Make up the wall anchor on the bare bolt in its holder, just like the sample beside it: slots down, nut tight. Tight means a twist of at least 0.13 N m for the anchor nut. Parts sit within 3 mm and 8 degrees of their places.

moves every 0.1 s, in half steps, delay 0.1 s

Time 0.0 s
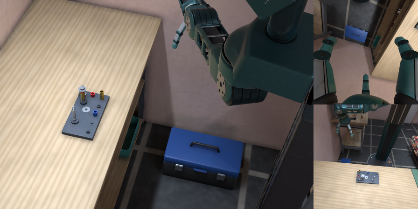C549 R552787583500600500410500543148t500416653i573542653m427542653e548725526

hold
B505500500
B518500500
B534500500
B548500499
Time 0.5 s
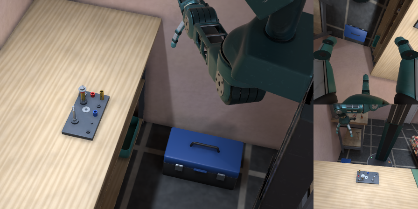C549 R550787584499600500410499543148t500416653i573542653m427542653e546725527

B555500499
B554500499
B546500500
B532500500
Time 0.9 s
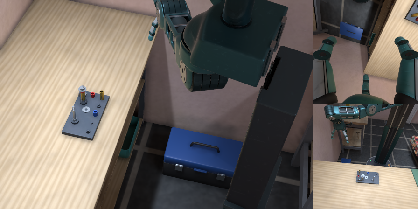C549 R528788595501600500410501543148t500416653i573542653m427542653e528725536

B515500500
hold
hold
hold
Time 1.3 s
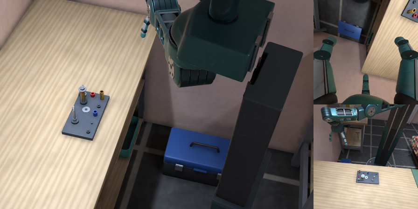C549 R524787596500600500410500543148t500416653i573542653m427542653e520725539

hold
hold
hold
hold
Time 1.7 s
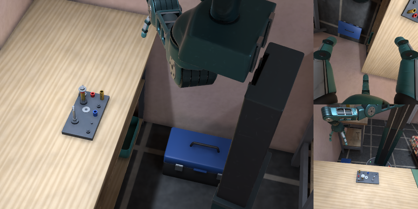C549 R524788597500600500410500543148t500416653i573542653m427542653e520725539

hold
hold
hold
R498504501
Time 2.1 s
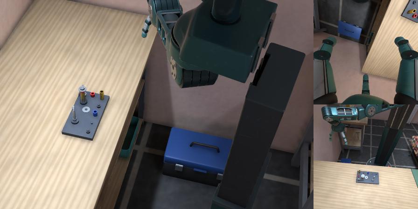C549 R524787596500600500410500543148t500416653i573542653m427542653e520725539

R498514501e500514500
R500528500e500532500
R500542497e500548500
R500552500e500540500
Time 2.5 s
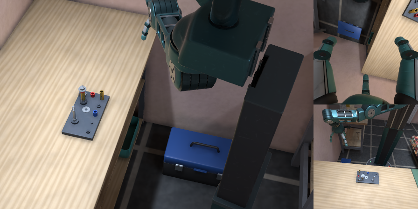C549 R524792596500600500410500543148t500416653i573542653m427542653e520728539

R500558500e500538503
R500552500e500540500
R498542501e500540500
R500542500e500542500
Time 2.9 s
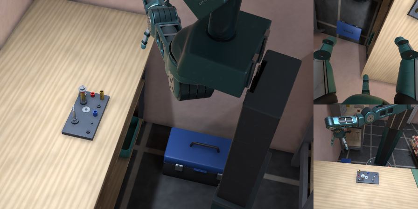C549 R524802596500600500410500543148t500416653i573542653m427542653e520737539

R500542500e500542500
R500542500e500544500
R500542500e500544500
R500540500e500544500
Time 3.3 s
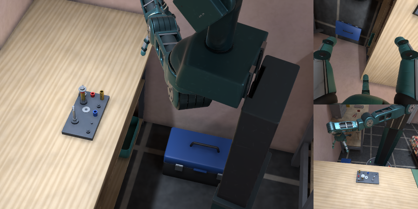C549 R524811596500600500410500543148t500416653i573542653m427542653e520745539

R500534500e500546500
R500524500e499544498
hold
hold
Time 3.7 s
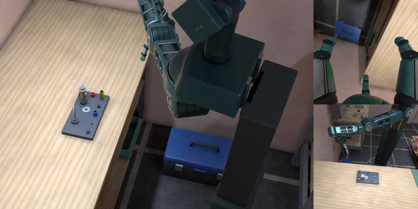C549 R524817597500600500410500543148t500416653i573542653m427542653e520754539

hold
hold
hold
R477506499499486506500t500504500i497498500m503498500
R452512498498472511500t500509500i492495500m508495500
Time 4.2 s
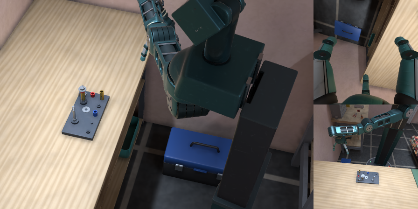C549 R524817596500600500410500543148t500416653i573542653m427542653e520755539

R434516494499462516500t500512500i490494500m510494500
R429514490499456516500t500510500i491495500m509495500
R423516486499450516500t500507500i491495500m509495500
R421514483499446516500t500505500i491495500m509495500
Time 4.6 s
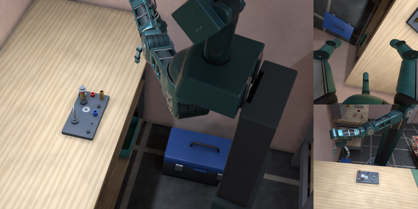C549 R512820595491600498402492520126t500428653i562536653m438536653e516762536

R421514476499442516500t500505500i491495500m509495500
R420510471501438514500t500506500i491495500m509495500
R422506467502436513500t500507500i491495500m510495500
R427502464504434512500t500508500i490494500m510494500
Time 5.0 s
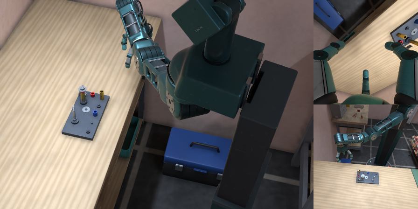C549 R496823591483598492404481480105t500436653i551530653m449530653e510771530

R431502459504432509500t500508500i490494500m510494500
R436502455507432507500t500508500i490494500m510494500
R443500452508432504500t500508500i490494500m510494500
R450500452511432502500t500509500i489494500m511494500
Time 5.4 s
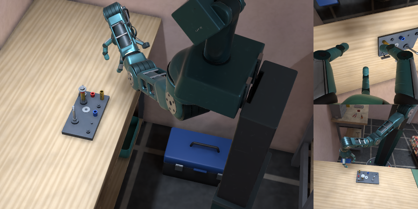C549 R481823583482597486425477437080t500446653i539523653m461523653e505781522

R456500453512434499500t500512500i489494500m511494500
R463500453513436498500t500512500i489493500m511493500
R469500453512440496500t500513500i489493500m511494500
R474502454514444495500t500513499i494497499m506497499
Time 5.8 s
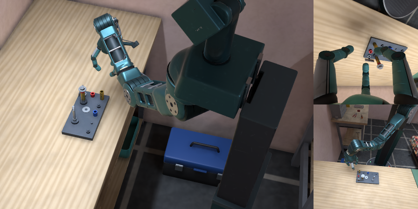C549 R472823573489599488462484409051t500459653i527515653m474515653e503790513

R481500457514448495500t500513499i495497499m505497499
R486500461514452492500t500503499i495497498m505497498
R490500465513458493500t500509496i484491492m516491492
R491502470511466495500t500503500i500500501m500500501
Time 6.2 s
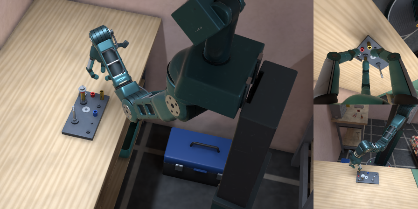C549 R468823565497600495498495400029t500474652i519511652m481511652e503797504

R494500482508480497500
R498500494t500500503i507504504
R500500500500498500500t500502499i497498498m503498498
Rt500502500i501501500m499501500
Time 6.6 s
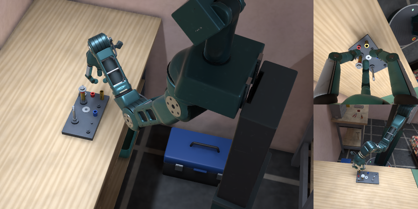C549 R467823561500600501515501401025t500477652i517510652m483510653e503801499

hold
R500504500
R502524499
R502548499497498500500
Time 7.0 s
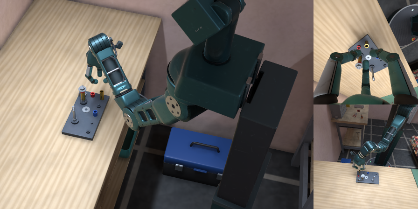C549 R467823561500600500515500401025t500479652i518510652m482510652e504801499

R504566499
R504572499500496500500
R504562499
R503546498
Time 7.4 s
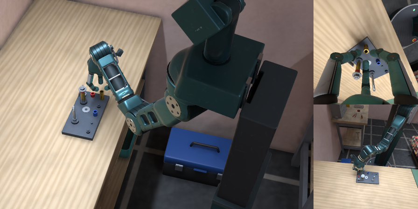C549 R467835561501600499517499401025t500479652i518510652m482511652e507804496

R502526499
R500514500
hold
R500500500500498500500
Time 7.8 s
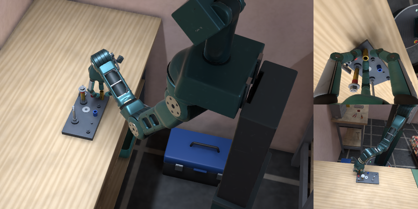C549 R468841561500600500517499402025t500479652i518510652m482511652e508805494

hold
Rt500504500i496498500m504498500
hold
R500502500t500504500i496497500m505497500
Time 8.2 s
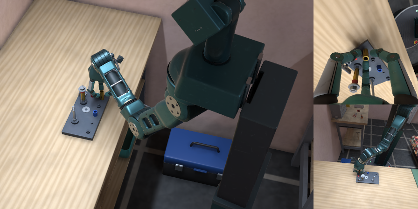C549 R468842561500600500518500402025t500479652i518510652m482511652e508805494

Rt500504500i496497500m505497500
Rt500504500i496498500
Rt500501500i498499499m502499499
Rt500503498i495497496m506497496
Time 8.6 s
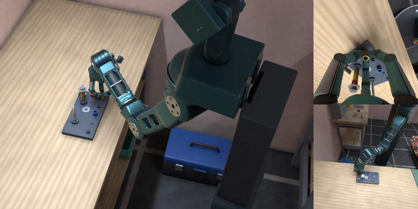C549 R468842561500600500518500402013t500485652i513508653m487507653e508806494

Rt500506496i491495494m510494494
Rt500508496i490494494m510494494
Rt500507497
Ri491495496
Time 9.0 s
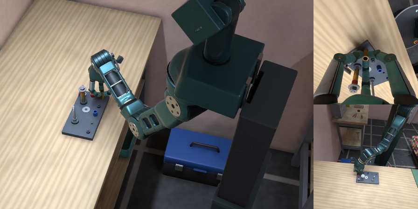C549 R468842561500600500518499402011t500486651i512507651m488507652e508806494

hold
hold
R499486498
R494474492
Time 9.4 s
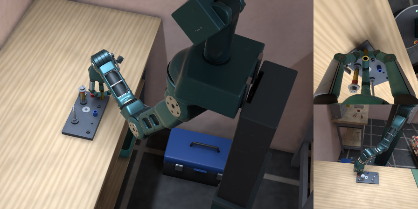C549 R468842561500600500518500402011t500486652i512507652m489507652e508806494

R481462477
R467458457
R453452442
R445448434
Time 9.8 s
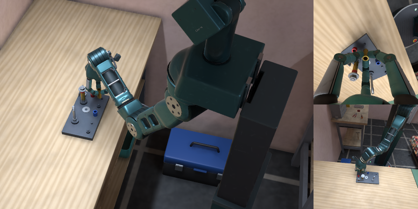C549 R464835556500600500518500402011t500486652i512507652m489507652e506805493

R442444431
R445444431
R449446436
R452452441
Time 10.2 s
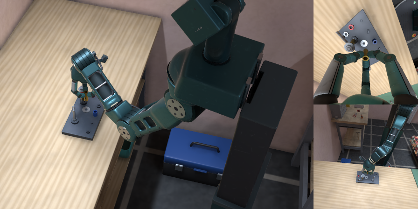C549 R453824543500600500518500402011t500486652i512507652m489507652e498803490

R460460452
R471470464
R486484481
R495494494
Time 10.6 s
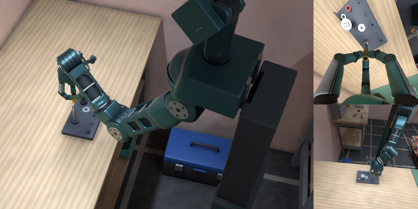C549 R445816533500600500518500402011t500486652i512507652m489507652e491800487

hold
R500500500
R500502500
R498512497503500498500
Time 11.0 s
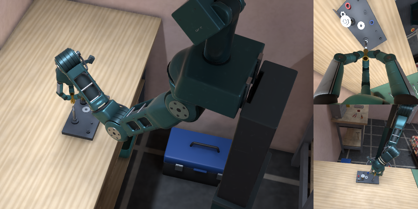C549 R444815532500600500518500402011t500486652i512507652m489507652e490799487

R496522495508500497500
R498526497
R500520500i491494495m508494496
R500514500
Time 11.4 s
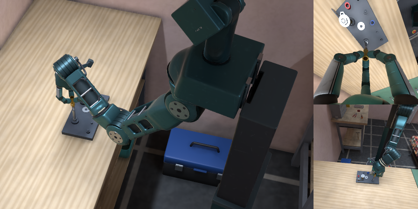C549 R444819531502600503518503402011t500486652i512507652m489507652e491801485

R500512500
R500514500
R500518500
R502530499
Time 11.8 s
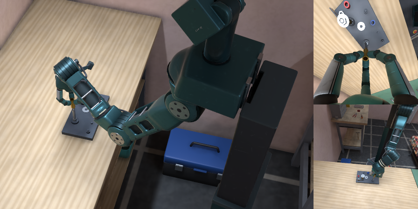C549 R444822531502600503518503402011t500486652i512507652m488507652e492802484

R500542500
R500552500
R500554500
R500546500
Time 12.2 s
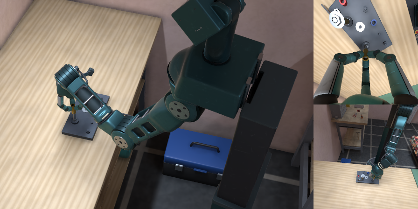C549 R444831531502600503518502402011t500486652i512507652m488507652e495804482

R500534500
R500520500
R502512499
hold
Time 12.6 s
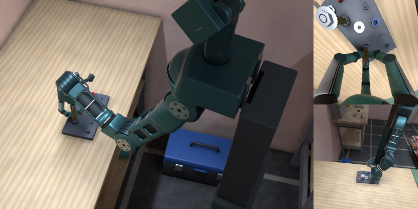C549 R444837531502600503518502402011t500486652i512507652m488507652e498806481

hold
Rt500507496i492494495m508494495
hold
Rt500505497i494495496m506495496
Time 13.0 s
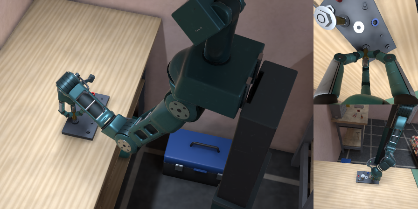C549 R444838531502600503518503402011t500486651i512507652m488507652e498806481

Rt500502500i498498499m502498499
Rt500499500i501500500m499500500
Rt500499500i501501500m499501500
Rt500498500i502501500m498501500
Rt500498500i502501500m498501500
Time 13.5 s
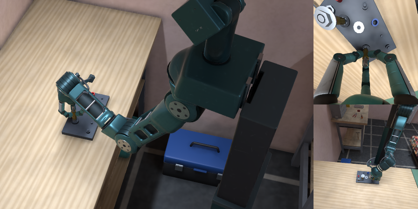C549 R444838531502600503518503402014t500484652i513508652m487507652e498806481

Rt500496500i503502500m497502500
Ri503502500m496502500
hold
Ri502501500
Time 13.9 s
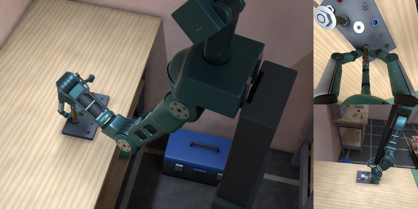C549 R444838531502600503518503402021t500480652i516509652m484509652e498806481

R500496500t500499501
R501474502497500502500
R501450502495500504500m499500500
R502438503495500504500
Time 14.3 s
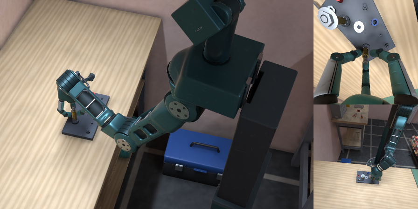C549 R444836531501600502518502402024t500479652i518510652m482510652e498806481

R501440502i501500501
R501460502
hold
R500500500499500498500
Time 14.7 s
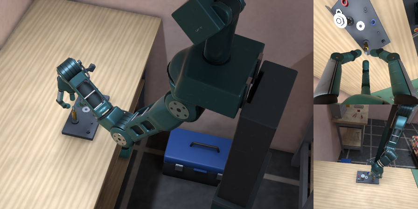C549 R444824532499600500518500402026t500479653i519511653m482511652e494803484

hold
hold
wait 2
Re505492496
Re506488495
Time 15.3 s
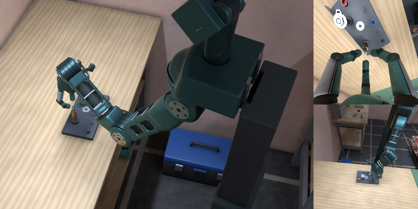C549 R444825532500600500518500402026t500479653i519511653m482511652e494803484

hold
hold
hold
hold
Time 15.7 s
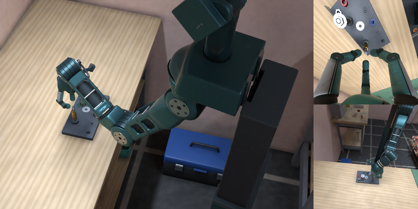C549 R444825531500600500518500402026t500479653i519511653m482511652e495801484

R509496523500522500500t500501500i498499499
R521494546502544499500i499499500m501500500
R531494567502562499500
R535494576500570500500
